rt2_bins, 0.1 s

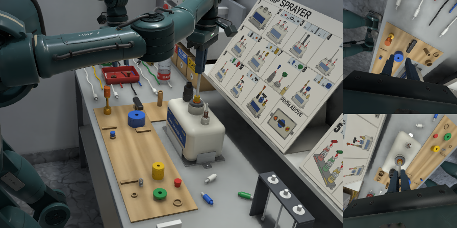R 575 -24 256, 0 0 -100, -74 -67 0, 6. L 403 223 185, 3 -16 -99, 98 21 0, 30. Base. Camera 119 -933 689, 33 80 -50, 94 -35 7

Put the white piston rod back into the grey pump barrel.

0 128 128 116 128 128 128 255 128 128 128 128 128 128 184 128 128 128
